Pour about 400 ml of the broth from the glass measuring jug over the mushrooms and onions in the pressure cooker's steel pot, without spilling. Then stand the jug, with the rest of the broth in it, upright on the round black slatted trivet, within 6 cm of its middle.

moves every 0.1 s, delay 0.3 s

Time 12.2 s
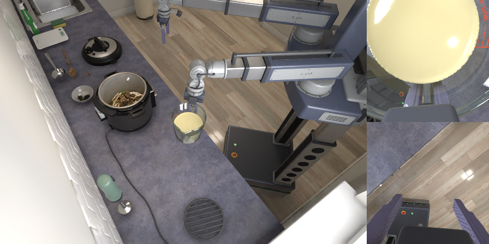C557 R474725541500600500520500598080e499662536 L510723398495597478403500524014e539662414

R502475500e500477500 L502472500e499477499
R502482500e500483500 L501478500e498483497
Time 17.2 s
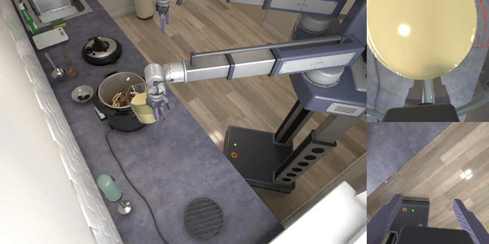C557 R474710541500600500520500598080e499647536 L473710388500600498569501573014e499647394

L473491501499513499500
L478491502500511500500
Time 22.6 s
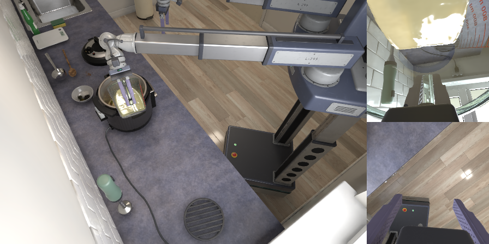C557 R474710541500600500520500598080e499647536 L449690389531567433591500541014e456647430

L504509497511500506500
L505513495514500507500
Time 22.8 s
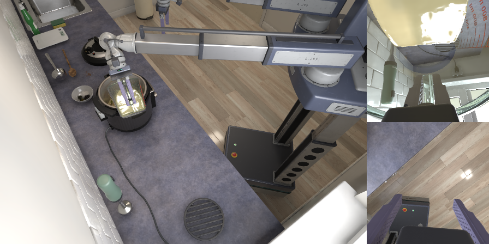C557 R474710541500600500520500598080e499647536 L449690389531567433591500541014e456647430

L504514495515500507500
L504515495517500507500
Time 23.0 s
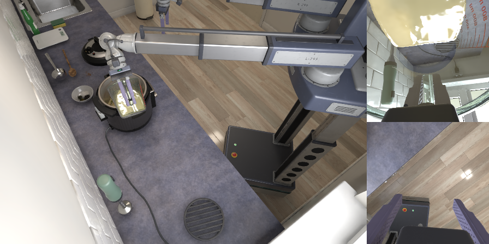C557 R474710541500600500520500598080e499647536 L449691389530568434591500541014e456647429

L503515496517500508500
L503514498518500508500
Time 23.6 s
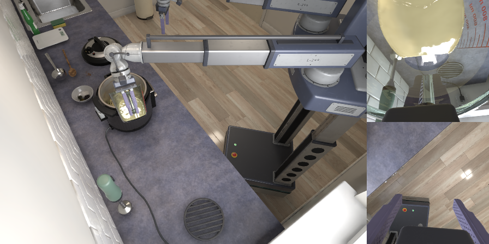C557 R474710541500600500520500598080e499647536 L451702386521586453591500542014e464647416

L501504503517500508500
L501502504516500507500
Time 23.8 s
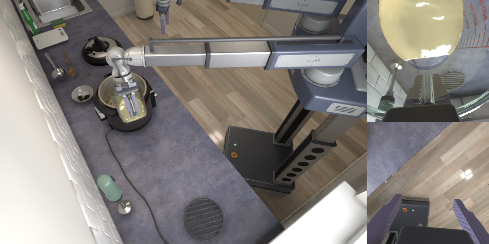C557 R474710541500600500520500598080e499647536 L451705385517591462591500542014e466647411

L500500505514500506500
L500498504512500506500
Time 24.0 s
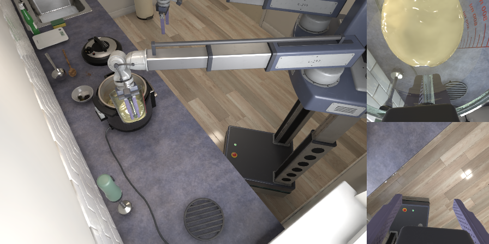C557 R474710541500600500520500598080e499647536 L451707385513595471591500542014e468647406

L500496504509500504500
L501495502506500503500
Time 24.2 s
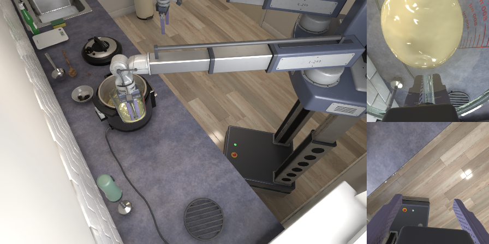C557 R474710541500600500520500598080e499647536 L451709386509598480591500542014e471647402

L501494502
hold
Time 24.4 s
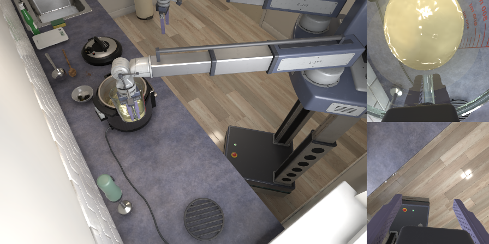C557 R474710541500600500520500598080e499647536 L450710387506599487591500542014e472647398

hold
hold
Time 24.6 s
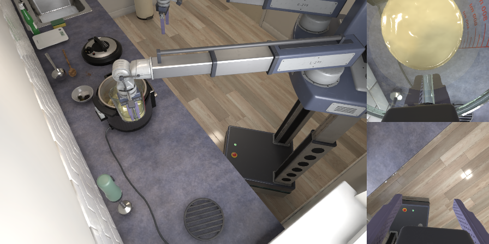C557 R474710541500600500520500598080e499647536 L450710387505599490591500542014e473647397

hold
hold
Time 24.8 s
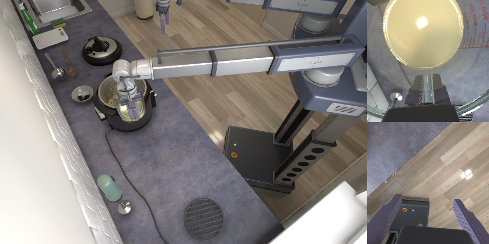C557 R474710541500600500520500598080e499647536 L450710387504599490591500542014e473647397

L502494502502500501500
hold
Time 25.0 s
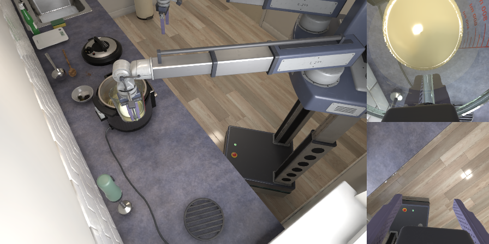C557 R474710541500600500520500598080e499647536 L450710387504599490591500542014e473647397

hold
hold
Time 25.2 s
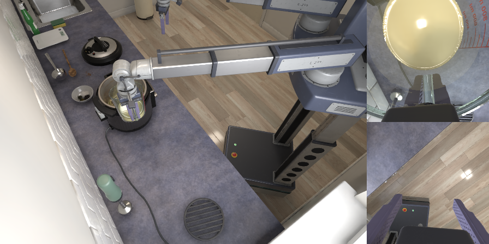C557 R474710541500600500520500598080e499647536 L450710387504599490591500542014e473647397

hold
hold
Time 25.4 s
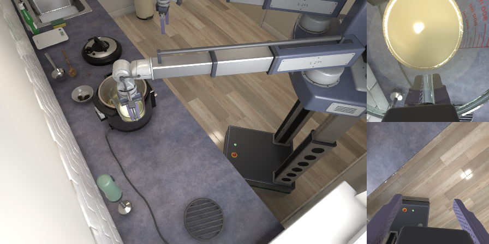C557 R474710541500600500520500598080e499647536 L450710387504599490591500542014e473647397

hold
hold
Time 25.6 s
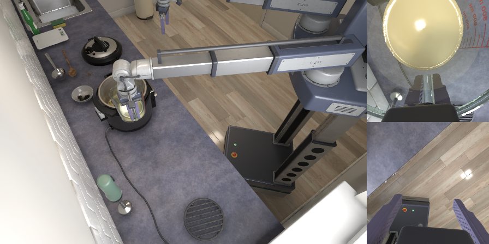C557 R474710541500600500520500598080e499647536 L450710387504599490591500542014e473647397

hold
hold
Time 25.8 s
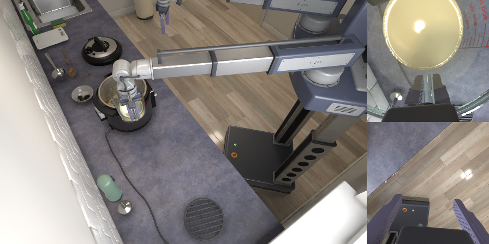C557 R474710541500600500520500598080e499647536 L450710387504599490591500542014e473647397

hold
hold
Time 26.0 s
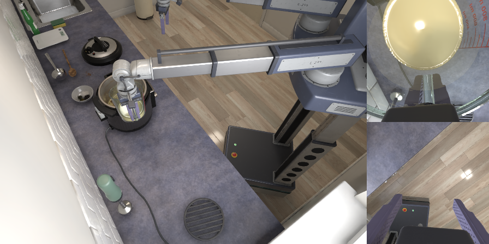C557 R474710541500600500520500598080e499647536 L450710387504599490591500542014e473647397

hold
hold
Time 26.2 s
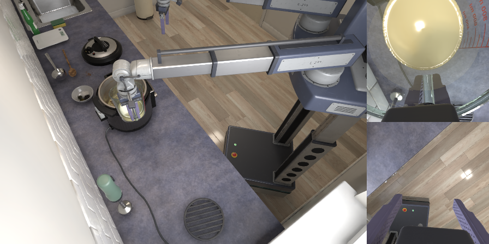C557 R474710541500600500520500598080e499647536 L450710387504599490591500542014e473647397

hold
hold
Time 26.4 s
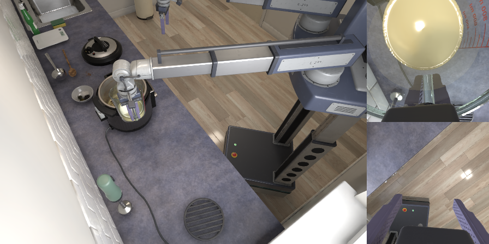C557 R474710541500600500520500598080e499647536 L450710387504599490591500542014e473647397

hold
hold
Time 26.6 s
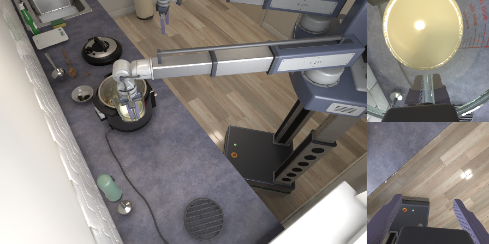C557 R474710541500600500520500598080e499647536 L450710387504599490591500542014e473647397

hold
hold
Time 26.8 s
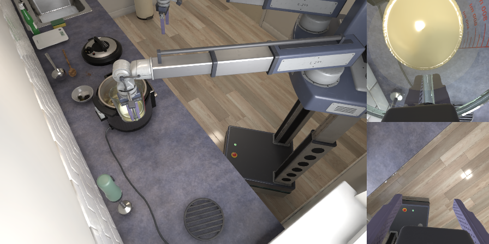C557 R474710541500600500520500598080e499647536 L450710387504599490591500542014e473647397

hold
hold
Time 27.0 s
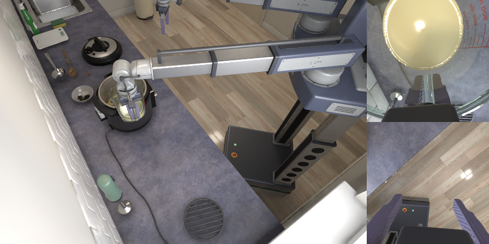C557 R474710541500600500520500598080e499647536 L450710387504599490591500542014e473647397

hold
hold
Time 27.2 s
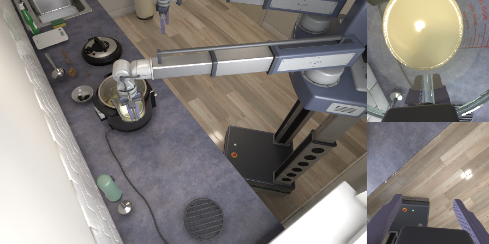C557 R474710541500600500520500598080e499647536 L450710387504599490591500542014e473647397

hold
hold
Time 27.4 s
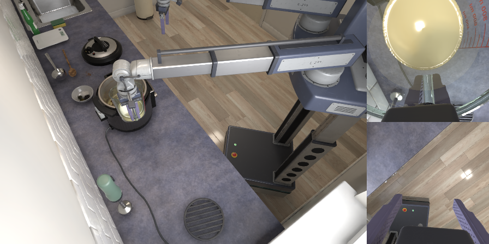C557 R474710541500600500520500598080e499647536 L450710387504599490591500542014e473647397

hold
hold
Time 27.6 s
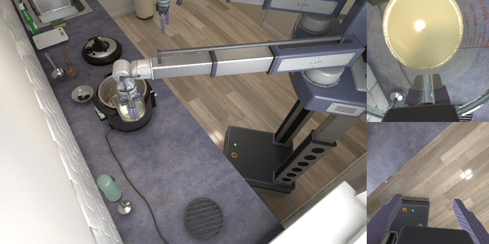C557 R474710541500600500520500598080e499647536 L450710387504599490591500542014e473647397

hold
hold
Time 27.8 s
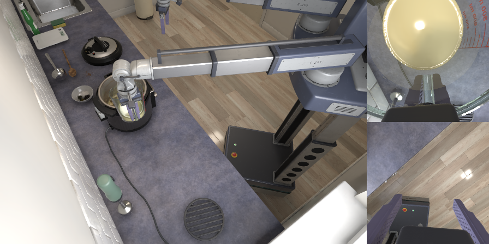C557 R474710541500600500520500598080e499647536 L450710387504599490591500542014e473647397

hold
hold
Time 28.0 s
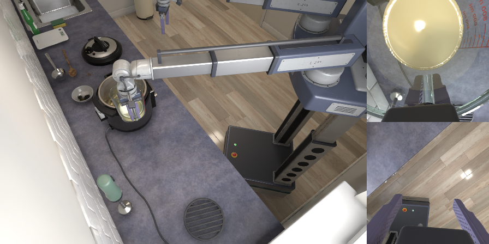C557 R474710541500600500520500598080e499647536 L450710387504599490591500542014e473647397

hold
hold
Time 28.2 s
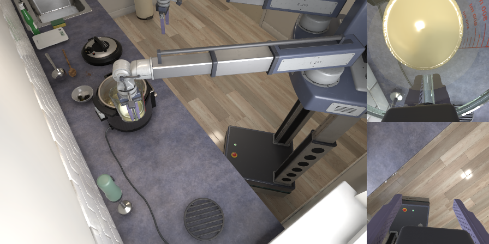C557 R474710541500600500520500598080e499647536 L450710387504599490591500542014e473647397

hold
hold
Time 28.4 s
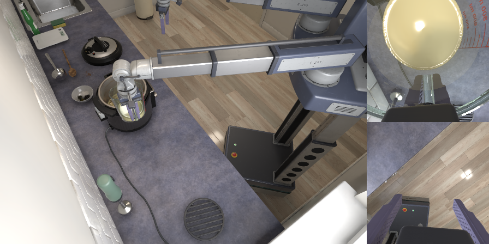C557 R474710541500600500520500598080e499647536 L450710387504599490591500542014e473647397

hold
hold
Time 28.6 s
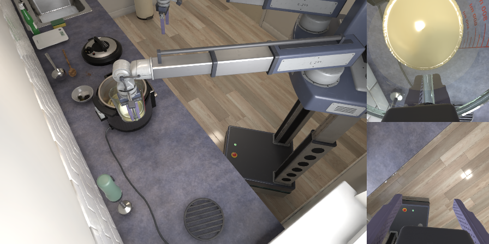C557 R474710541500600500520500598080e499647536 L450710387504599490591500542014e473647397

hold
hold
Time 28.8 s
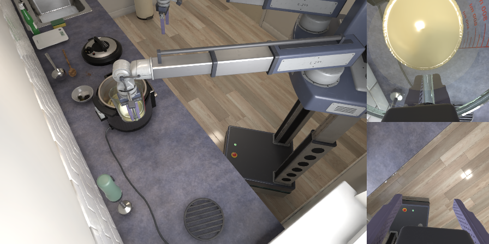C557 R474710541500600500520500598080e499647536 L450710387504599490591500542014e473647397

hold
hold
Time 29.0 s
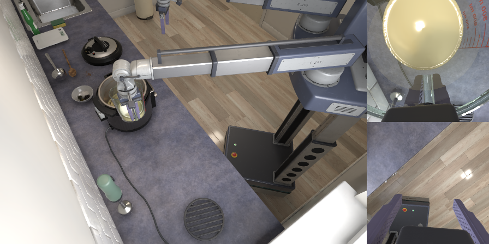C557 R474710541500600500520500598080e499647536 L450710387504599490591500542014e473647397

L504494500503499501500
L508494497503498501500
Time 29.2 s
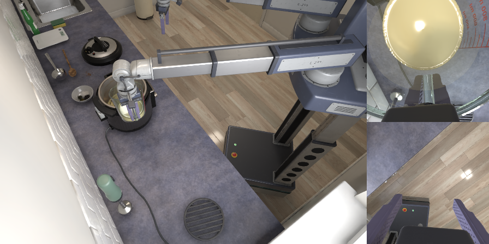C557 R474710541500600500520500598080e499647536 L450710387504599490591500542014e473647397

L514494493504496502500
L519495489505494503500
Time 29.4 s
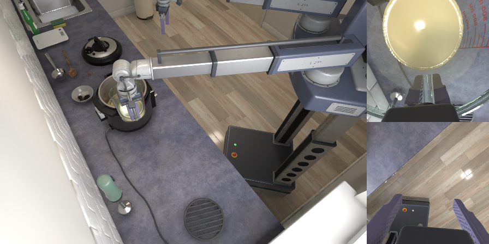C557 R474710541500600500520500598080e499647536 L450710387504599490591500542014e473647397

L526495484507491504500
L533495479507489504500
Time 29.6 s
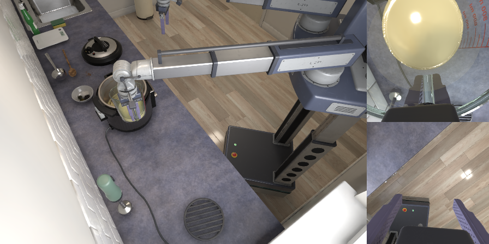C557 R474710541500600500520500598080e499647536 L451710386505599491590500543014e474647396

L539494475508487504500
L543494471507485505500
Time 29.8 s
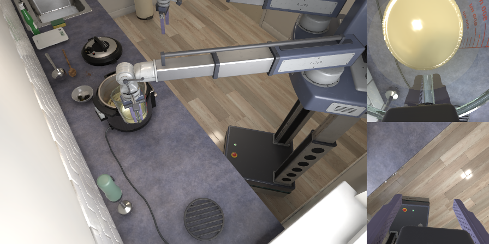C557 R474710541500600500520500598080e499647536 L455710384504600493589500546014e478647393

L546494469507482506500
L548494468506481506500
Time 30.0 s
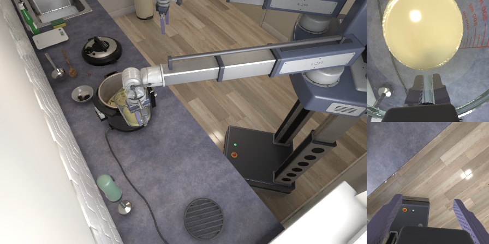C557 R474710541500600500520500598080e499647536 L460710380502600497585500553014e484647387

L548493468506481505500
L546493468505482505500
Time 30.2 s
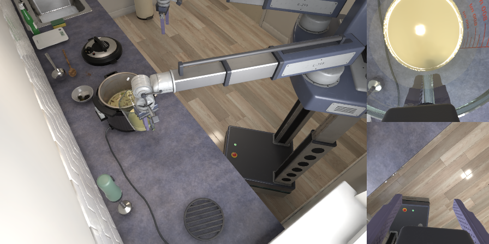C557 R474710541500600500520500598080e499647536 L469710374499600501579500561014e494647380

L545493469504481505500
L544493469503481505500
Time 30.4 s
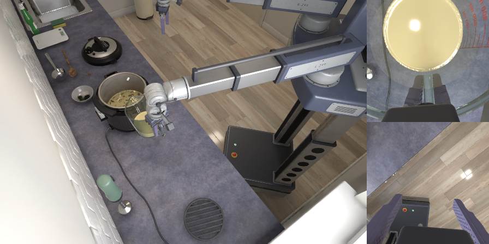C557 R474710541500600500520500598080e499647536 L478710368495600505570500571014e505647374

L541493470502481504500
L540493470502482504500
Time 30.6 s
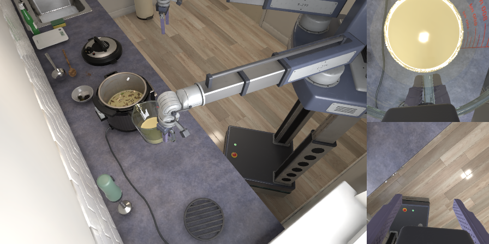C557 R474710541500600500520500598080e499647536 L487710361492599507560499580014e516647367

L538494470502482504500
L538494470501481504500
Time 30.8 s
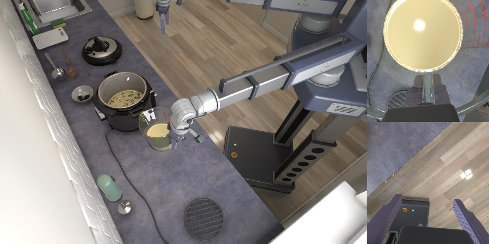C557 R474710541500600500520500598080e499647536 L495710355488599507549500587014e526647362

L536494470501481503500
L535494471501481503500
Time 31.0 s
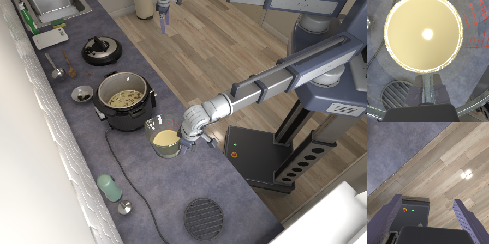C557 R474710541500600500520500598080e499647536 L503710349485599507537499593014e534647358

L533494470500481502500
L532494470500481502500
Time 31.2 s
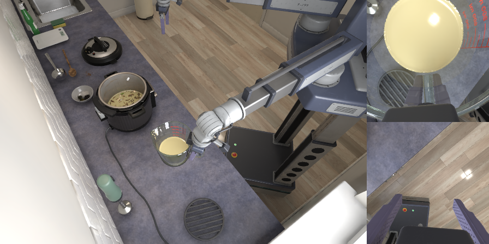C557 R474710541500600500520500598080e499647536 L511709342483598505525499597014e543647354

L530494470500482502500
L528494470500482502500
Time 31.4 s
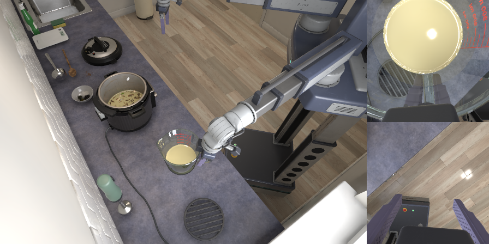C557 R474710541500600500520500598080e499647536 L517709336481598504511499599014e549647350

L526494471499482501500
L523494473499483501500
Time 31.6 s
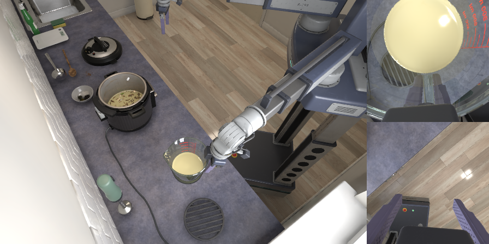C557 R474710541500600500520500598080e499647536 L524709330480598501498499600014e555647347

L519494477499485501500
L516494480500488502500
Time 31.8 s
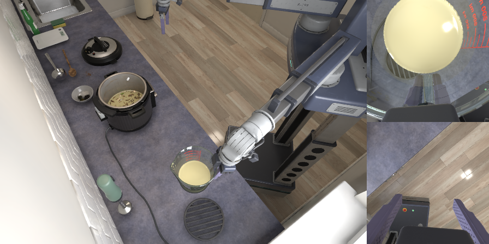C557 R474710541500600500520500598080e499647536 L529709324480598498485498599014e560647343

L513494484500491502500
L510494487499492501500
